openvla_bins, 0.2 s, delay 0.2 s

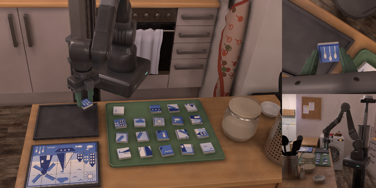R -215 26 1220, -5 80 60, 73 -38 57, 41. Base. Camera 825, 6 -80 -60

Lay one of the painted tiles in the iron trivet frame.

90 130 126 126 161 151 71 128 128 128
